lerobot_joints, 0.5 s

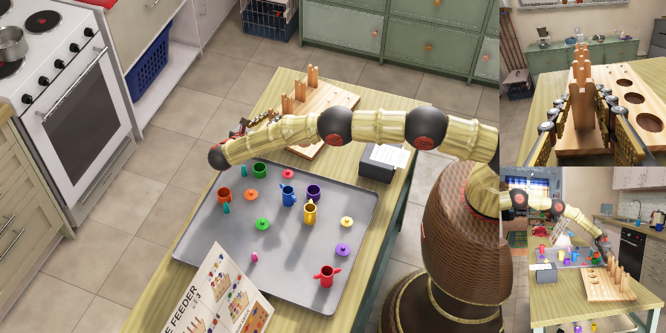R joints 12 78 11 38 -66 96 -48, 677 -391 97, -51 -82 -25, -85 53 -2, 36. Torso joints 248. Base. Camera 557 1011 1580, 9 -63 -77, -100 -6 -7
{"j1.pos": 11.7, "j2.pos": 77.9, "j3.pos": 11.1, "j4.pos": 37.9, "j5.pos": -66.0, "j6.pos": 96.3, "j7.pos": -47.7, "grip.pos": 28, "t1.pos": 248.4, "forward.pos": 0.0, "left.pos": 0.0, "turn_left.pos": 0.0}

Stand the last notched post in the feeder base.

{"j1.pos": 11.8, "j2.pos": 78.0, "j3.pos": 11.0, "j4.pos": 37.8, "j5.pos": -66.1, "j6.pos": 96.4, "j7.pos": -47.8, "grip.pos": 44, "t1.pos": 248.5, "forward.pos": -0.1, "left.pos": -0.2, "turn_left.pos": 0.0}
